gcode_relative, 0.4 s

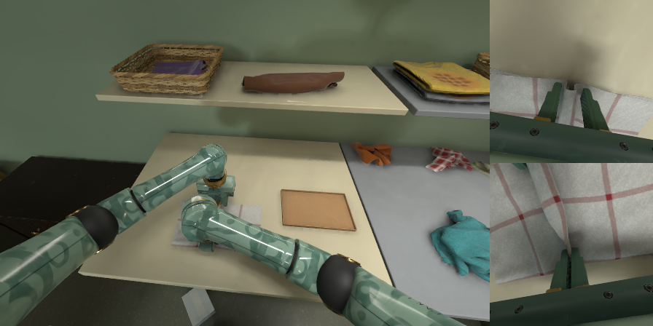R 358 120 835, 17 1 -98, 0 -100 -1, 3. L 488 131 839, 0 -1 -100, 0 -100 1, 30. Base. Head 6 46. Camera 135 8 1406, 69 7 -72, 10 -99 0

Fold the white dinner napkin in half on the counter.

T1 G91 G1 X0.0 Y0.0 Z0.0 A0.0 B0.0 C0.0 S1.4
T2 G91 G1 X-0.8 Y3.1 Z-5.1
